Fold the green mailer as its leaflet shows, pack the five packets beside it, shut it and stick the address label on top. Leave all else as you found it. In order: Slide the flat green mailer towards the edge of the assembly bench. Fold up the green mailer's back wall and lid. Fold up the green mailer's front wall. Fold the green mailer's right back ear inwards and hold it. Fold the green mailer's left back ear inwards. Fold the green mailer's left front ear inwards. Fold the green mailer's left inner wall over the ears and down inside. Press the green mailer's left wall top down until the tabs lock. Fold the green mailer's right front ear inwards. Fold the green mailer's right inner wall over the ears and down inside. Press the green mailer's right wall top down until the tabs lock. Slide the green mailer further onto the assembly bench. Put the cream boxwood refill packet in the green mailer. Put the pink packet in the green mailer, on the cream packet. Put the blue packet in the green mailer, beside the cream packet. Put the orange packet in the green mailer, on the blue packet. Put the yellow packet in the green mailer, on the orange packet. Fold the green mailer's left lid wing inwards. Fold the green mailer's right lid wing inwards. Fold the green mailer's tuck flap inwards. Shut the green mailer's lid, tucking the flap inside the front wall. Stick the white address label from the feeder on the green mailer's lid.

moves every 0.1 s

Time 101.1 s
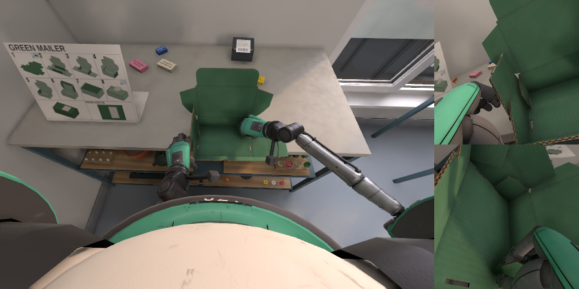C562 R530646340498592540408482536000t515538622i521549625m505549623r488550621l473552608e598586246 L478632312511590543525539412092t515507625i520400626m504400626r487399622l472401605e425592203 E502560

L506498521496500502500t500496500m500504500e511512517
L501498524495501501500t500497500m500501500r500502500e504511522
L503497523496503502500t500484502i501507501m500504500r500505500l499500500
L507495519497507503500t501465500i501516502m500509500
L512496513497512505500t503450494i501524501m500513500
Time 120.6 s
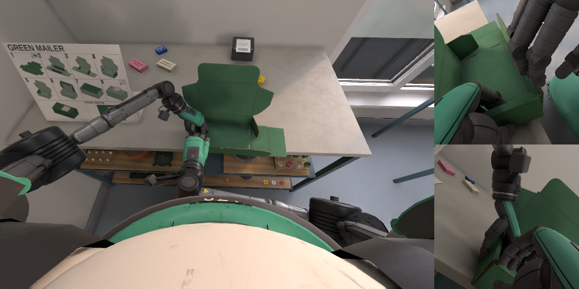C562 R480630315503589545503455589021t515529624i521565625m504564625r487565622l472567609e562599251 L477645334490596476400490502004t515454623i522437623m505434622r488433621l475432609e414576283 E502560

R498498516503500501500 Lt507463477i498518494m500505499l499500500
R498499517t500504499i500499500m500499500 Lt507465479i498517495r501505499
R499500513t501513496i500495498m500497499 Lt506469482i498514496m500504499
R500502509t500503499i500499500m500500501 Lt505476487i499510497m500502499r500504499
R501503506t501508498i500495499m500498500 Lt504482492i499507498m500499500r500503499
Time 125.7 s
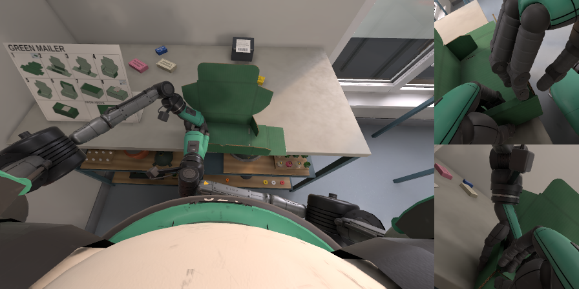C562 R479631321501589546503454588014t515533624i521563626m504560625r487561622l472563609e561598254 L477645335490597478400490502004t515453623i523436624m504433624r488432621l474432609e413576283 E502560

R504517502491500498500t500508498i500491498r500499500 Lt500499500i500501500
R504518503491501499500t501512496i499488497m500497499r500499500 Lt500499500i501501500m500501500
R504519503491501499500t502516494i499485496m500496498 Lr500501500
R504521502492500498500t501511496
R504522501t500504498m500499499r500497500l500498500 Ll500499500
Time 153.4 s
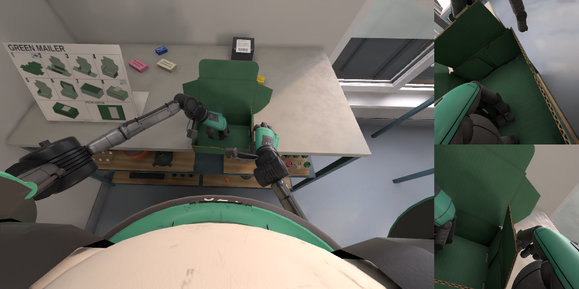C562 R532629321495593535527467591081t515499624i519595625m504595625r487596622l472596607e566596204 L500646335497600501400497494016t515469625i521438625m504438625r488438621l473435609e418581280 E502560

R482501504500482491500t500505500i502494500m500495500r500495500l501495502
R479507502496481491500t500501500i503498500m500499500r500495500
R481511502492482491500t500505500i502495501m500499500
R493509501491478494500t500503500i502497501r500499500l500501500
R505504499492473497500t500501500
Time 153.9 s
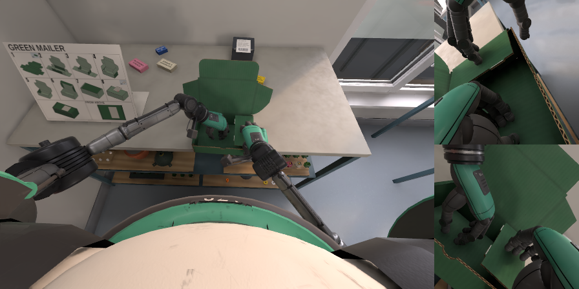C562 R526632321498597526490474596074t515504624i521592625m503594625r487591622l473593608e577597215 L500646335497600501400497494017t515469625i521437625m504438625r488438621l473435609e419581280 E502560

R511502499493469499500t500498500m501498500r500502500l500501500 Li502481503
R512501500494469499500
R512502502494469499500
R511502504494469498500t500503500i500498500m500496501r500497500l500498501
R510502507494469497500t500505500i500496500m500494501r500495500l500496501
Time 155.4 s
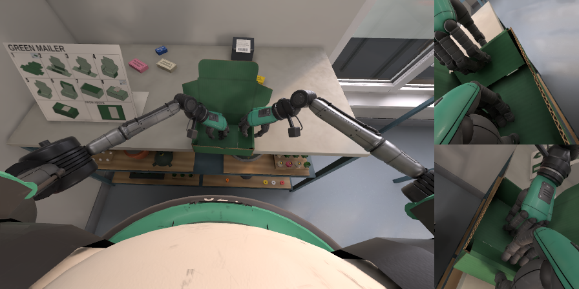C562 R535635332500600499402500519020t519538620i521570624m504574624r487579622l473581609e603574261 L500646335497600501400497494016t515469625i521438625m504438625r488438621l473435609e418581280 E502560

R500505508500496500500t496476504i500504501m500498501r500495500l500495500
R501505507500496499500t495474504i500507501m500500502
R501506504500496499500t499496501i500501501m500500501l500499500
R502505503500497500500t501513499i500496500m500499500r500494500l500495500
R502505502t501516498r500494500l500495500 Li501482503
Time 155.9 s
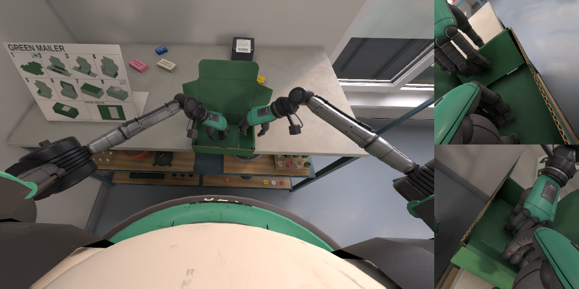C562 R535636334499600500401499512038t515522624i521574626m504576626r487573622l473575609e601575263 L500646335497600501400497494016t515469625i521438625m504438625r488438621l473435609e418581280 E502560

R502505501i500496499
R502505501t500505499i500496499m500498499r500499500l500497500
R502505501i500496499r500499500
R502505501r500499500
R503505501t500501500m500499500
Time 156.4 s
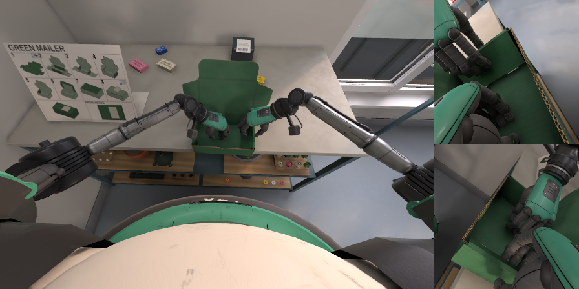C562 R535637334499600500401499512028t515530623i521572625m504574624r487571622l473571609e601575263 L500646335497600501400497494016t515469625i521438625m504438625r488438621l473435609e418581280 E502560

Rt500501500 Li502482503
Ri500497500l500499500
Rt500501500m500499500
R502503501t500501500i500497500r500499500
Rt500501500i500497500m500498500l500499500
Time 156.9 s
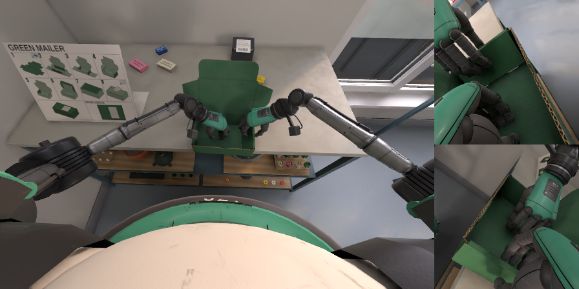C562 R535638334499600500401499512026t516531623i521571625m504573625r487571622l473570609e601575263 L500646335497600501400497494016t515469625i521438625m504438625r488438621l473435609e418581280 E502560

Rt500501500
Rt500501500i500497500r500499500
Rt500501500i500496499l500499500
Rt500501500m500498500r500499500
Rt500501500l500499500
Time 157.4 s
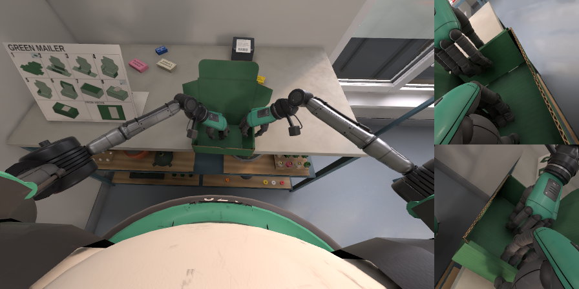C562 R535638333499600500401499512024t516533623i521570625m504572625r487571622l472569610e601576263 L500646335497600501400497494016t515469625i521438625m504438625r488438621l473435609e418581280 E502560

Rr500499500
Ri500497500
hold
Rt500501500i500496500r500499500l500499500
Rm500498500
Li502483503
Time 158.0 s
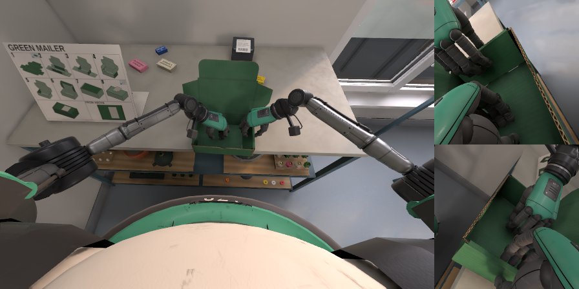C562 R535638333499600500401499512022t516534623i521570625m504571625r487570622l472568610e601576263 L500646335497600501400497494016t515469625i521438625m504438625r488438621l473435609e418581280 E502560

Rr500499500
hold
hold
Rr500499500
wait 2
Rt500501500i500496499m500498500r500499500l500499500
hold
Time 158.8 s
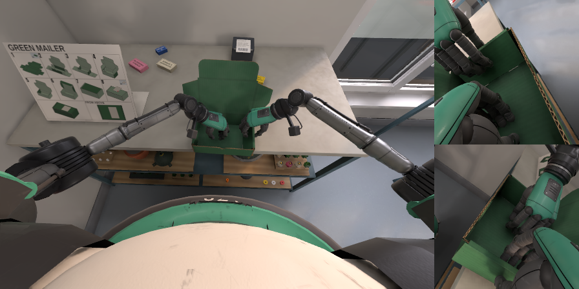C562 R535638333499600500401499512021t516534623i521569625m504570625r487569622l472568610e601576263 L500646335497600501400497494016t515469625i521438625m504438625r488438621l473435609e418581280 E502560

Rr500498500l500499500
hold
Rt500501500l500499500
hold
R503502501i500496500r500498499
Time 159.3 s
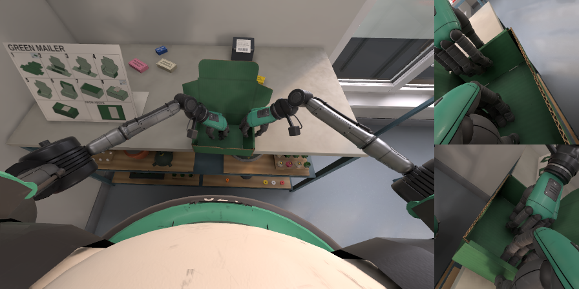C562 R535638333500600500401500512020t516535623i521568625m504570625r487569622l472566610e601576263 L500646335497600501400497494016t515469625i521438625m504438625r488438621l473435609e418581280 E502560

R504503501500501499500t500502499i500495499m500498499
R505504501t500504499m500497499
R506504501t500505499i500494499l500499500
R506504501t500505499i500494499m500497500
R506504501i500493499
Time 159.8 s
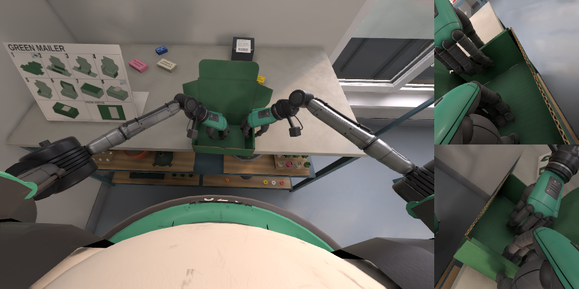C562 R536638333500600500401500512015t516539622i521568625m504569625r487569621l472566610e601576263 L500646335497600501400497494016t515469625i521438625m504438625r488438621l473435609e418581280 E502560

R505505501t500505498i499492498m500496499
R505506501t500505498i499491498l501499499 Li501484503
R505507501t500506498i499490498m500495499
R506508501t501507498m500495499r501498500l500499500
R506509501t501508497
R506510501t501509496i500489497r500497500
R506512501
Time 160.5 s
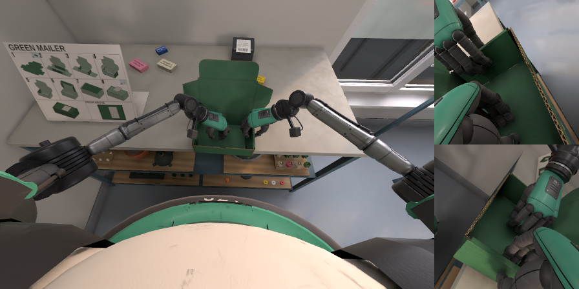C562 R536639334499600501401499512014t516539622i521567625m504568625r488568622l472565609e601576263 L500646335497600501400497494016t515469625i521438625m504438625r488438621l473435609e418581280 E502560

R506513501r500497499
R506514501t501510497 Li502485503
R506515501i499490498
R507516500r500499500
R507516500 Li503485503
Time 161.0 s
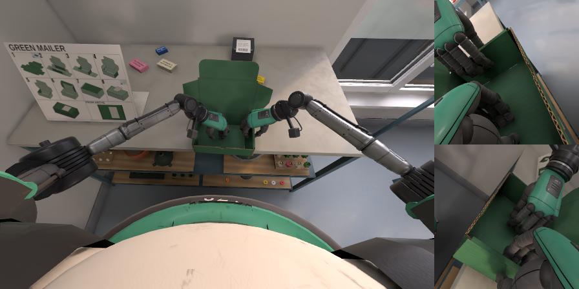C562 R536640334499600501401498512014t516538622i521567625m504568625r488568621l472565609e601576263 L500646335497600501400497494016t515469625i521438625m504438625r488438621l473435609e418581281 E502560

hold
hold
hold
R508512499498501497500t501515494i500487497m500494499r500498500
R509510498t502522490i500483495m500492498r500497499
Rt503523489r500496499
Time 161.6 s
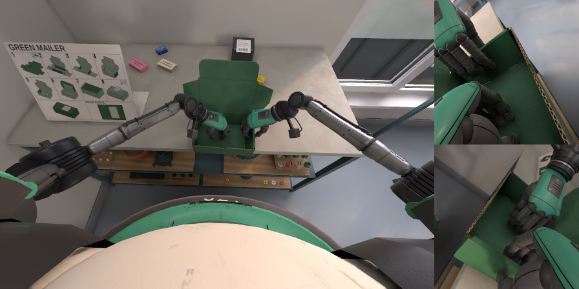C562 R536640334499600501401499512014t516539622i521568625m504569625r487569621l472566610e601576263 L501646335497600501400498494016t515469625i521438626m504438625r488438621l473435610e419581280 E502560

Rt503523489i499482494 Li502486503
R508511499t503524488i499481494m500491497l500498499
R508512499
Rt503525487i499480494m500490497 Li501486503
R508512499t504526486i499480493l501498500
R508513499
Rt504528485i500478493 Li502485502
R508513499
Rt504529484i500477493m501489497r501495499
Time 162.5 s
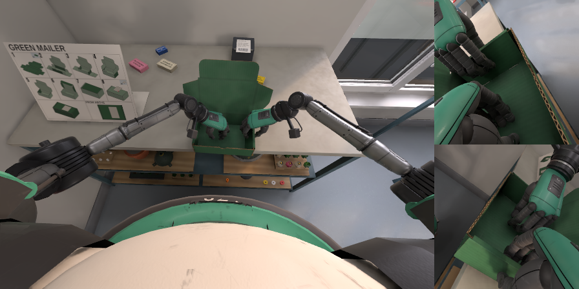C562 R536640334499600501401499512014t516540622i521568625m504569624r487569621l472566609e601576263 L501646335497600501400497494016t515469625i521438626m504438625r488438621l473435609e419581280 E502560

Rt505530483i499477492 Li502485502
Rt505531482i499476492m500488496
hold
hold
hold
R507510499499501498500t504527485i500479493m501489497 Li502486502
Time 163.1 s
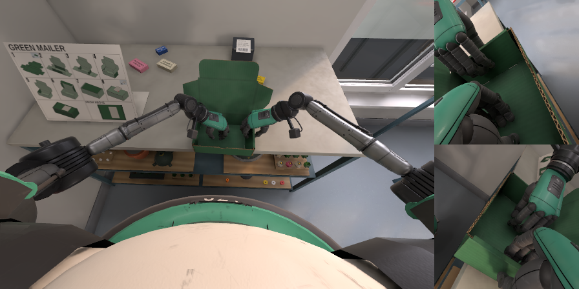C562 R536640334499600501401499512013t516540621i520568625m504569624r488569621l472566609e601576263 L501646335497600501400497494016t515469625i521437625m504438625r488438621l473435609e419581280 E502560

R506507499499501499500t503524488i500481494m501490497r500496499
R506505499499501500500t503521490i500482495m501491498
R506503499499501501500t503519491i500483495m500492498r500497499
R506503499500501502500t502518492i500484496 Lt500498499i501490502
R505503500500501502500t502517492i499485496m500493498 Lt500494499i500498501m500501500
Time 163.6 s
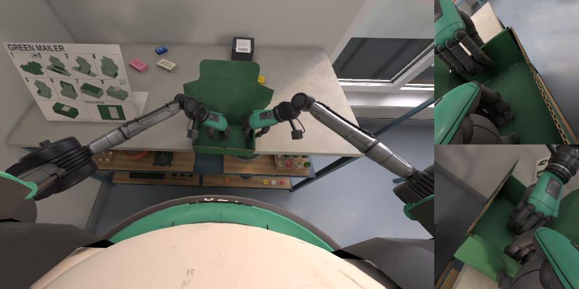C562 R536640333495600502401495512013t516540622i521568625m504569625r487569621l472566609e601576261 L501646335497600501400497494016t515468624i521436624m504438625r488438621l473435609e418581280 E502560

R505503501500501502500t502516493 Lt501490498i499503500
R505503501499501503500 Lt501487496i499505499m500502499
R505503501500501503500t501515494 L495516496m500502500
R504502501500501502500i500486496 Lt499509502i501499502m500498501
R504502501t501514494 L494516497m500496502
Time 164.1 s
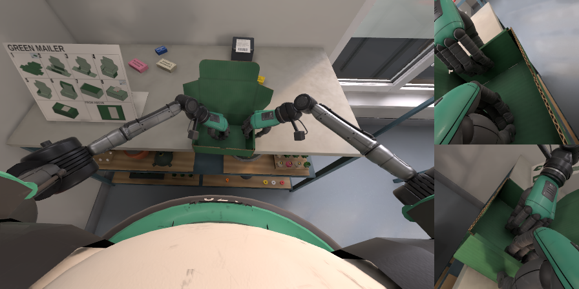C562 R536640333490599502401490511013t516541622i521568625m504569625r487569621l472566609e601577260 L501646335498600501400498494005t516461622i521440623m504441624r488438621l473435609e418581280 E502560

R504502501500502501500 L493517497i501497503
Lm500496502
Lt500505501i501496503m500496502
Lt500505501m500496502
Li501495503m500496502
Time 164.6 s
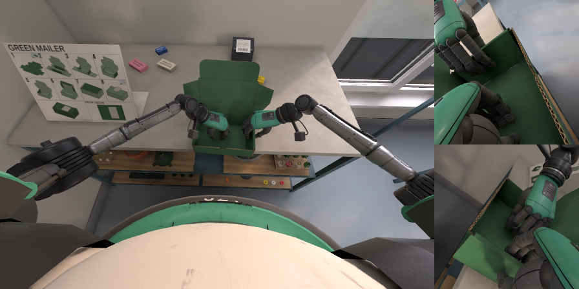C562 R536640333489599502401488512013t516541621i521568625m504569625r487569621l472567609e601577260 L501646335498600501400498494015t515470625i521440625m504438625r488438621l473435609e418581280 E502560

Lt500501500
L493518496t500499500i500494502
Rt502518492i499484495m500492498 L494518496m500497501
R503502501500501501500t504529484i499477492m500488496r501495499l501496499 L494518496i500493501
R503501501500500503500t504530482i499476491 Lt500499500
R503501501500500504500t505531481i500475491m501487495
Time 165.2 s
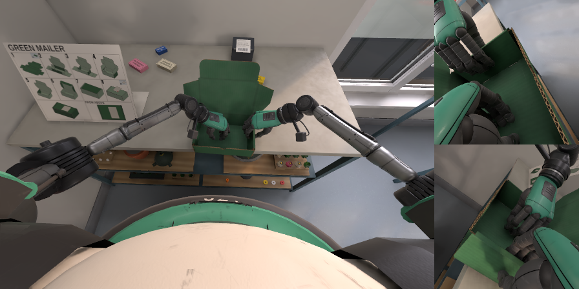C562 R537640333486599502402486511007t516543621i520564625m504566624r488567621l472566609e601577259 L501646335498600501400498494016t515469625i521439625m504437625r488438621l473435609e418581280 E502560

R502500501500501505500t505530482r500495499 Li500493502m500498501
R501499501500501505500t504528484i500481493l500496500
R501499501500501503500i499480492m500491497
Rt504529483m500490497r500497499 Li501492502
Ri500478491l501494499 Lm500499501
R500499502 Li501491503m500499502
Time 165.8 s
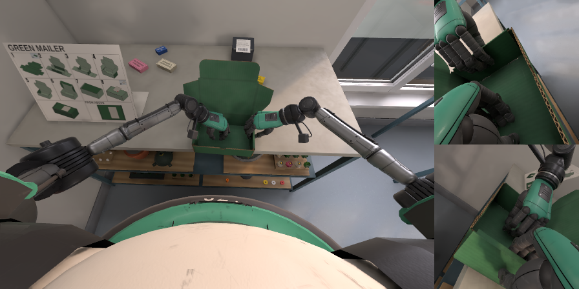C562 R537640333481598503402481512003t516545621i521562625m504563624r488565621l472566610e601578258 L501646335498600501400498494016t515468625i521439625m504437625r488438621l473435609e418581280 E502560

hold
hold
hold
L495509497i501490502
L495499497498500503500
L497488496i501491502
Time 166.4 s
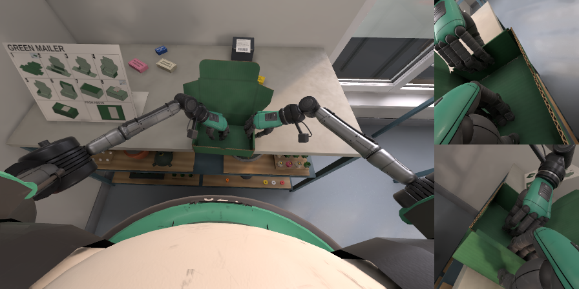C563 R537640333481598503402481512003t517544621i523561625m505563624r488564620l473565609e601578257 L500645334496600500400496494019t515469625i521434627m504436627r488438621l473435609e417581280 E502560

L500477496500499501500i500495501m500501500
L500471496501493499500i499505499m500502499
L498471494501486498500i499508498
L497468491501479496500m500501499
L499465489502474495500i500504499m500501499l500501500
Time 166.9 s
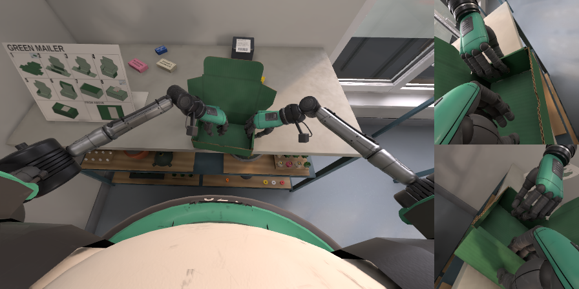C563 R537640333481598503403481512003t518544621i523562625m505562624r488563620l473563609e601578257 L499631331499600500403499476017t515469625i521437626m504438626r488438621l473435609e409579276 E502560

L506472484504472494500
Rt502530482m500490496r500499500 L513482480506472493500
L519490477507473492500
L523494475508473492500
L524496475509473492500
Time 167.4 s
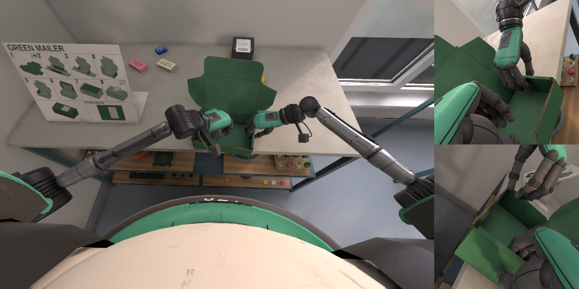C563 R537640333481598503403481512003t518544621i523562625m505562624r488563620l473562609e601578257 L506622321510599512427516433015t515469625i521438626m504438625r488438621l473436609e407586262 E502560

L525497475510473492500
L528502477511473493500
L532507479512474495500
L536512482514474496500
Rt501530482i497477490m500490495r501498500 L537514484514476497500e556512469
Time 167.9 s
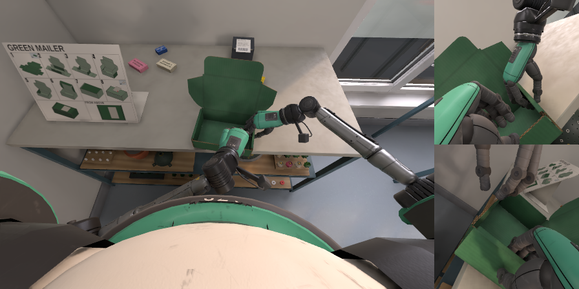C563 R537640333481598503403481512003t518544621i523562625m505562624r488563620l473562609e601578257 L519622312512593534464536414015t515469625i521438626m504438625r488438621l473436609e429601238 E502560

L532517489511484498500
L524518496507493499500
L513513499503498499500
L504505500
hold
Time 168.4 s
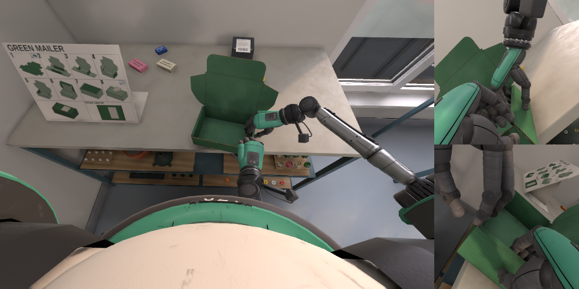C563 R537640333481598503403481512002t517545621i519562625m504561624r489561620l473561609e601578257 L531629309507587548484549414015t515469625i521438626m504438625r488438621l473436609e442602234 E502560

hold
hold
hold
Rt500516493i501488496m500495498 L497502504501503499500t500504500i500496500m500496500r500496500l500496500
Rt500501500i500499500m500499500r500499500l499500500 L494502508501505498500
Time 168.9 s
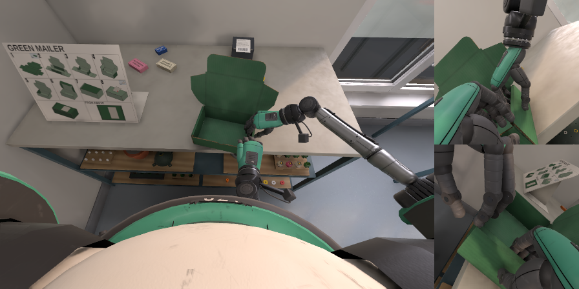C563 R537640333481598503403481512003t517544621i520563625m504562624r489561620l473561609e601578257 L530630310509587549482549415019t515470625i521437626m504437625r488436621l473434610e441602235 E502560

Rt500499500i500501500m500501500r500501500l500501500 L494502511501504498500t500503500
Rt500499500i499502500m500502500r500502500l500502500 L496501511500502499500
Rt500499499m500502499r500503500l501503500 L498502507
L500503503
Rr501500500
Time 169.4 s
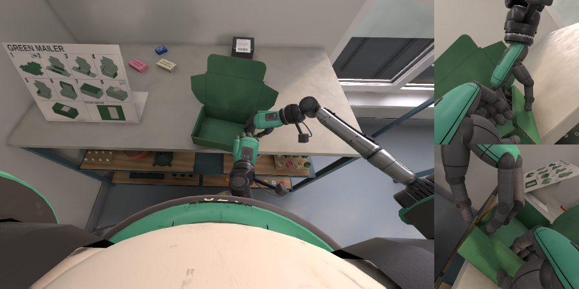C563 R537640333481598503403481512009t517542621i519566625m504564624r489564621l473564609e601578257 L529631314511587548480550416023t515472625i521434626m504434625r488434621l473432609e438602237 E502560

Rr500498500 L500502500
Ri500500499
L500502500
Rm500498500 L500504500
Rt498488504i502500501m500501502r499502501l499503500 L500506500
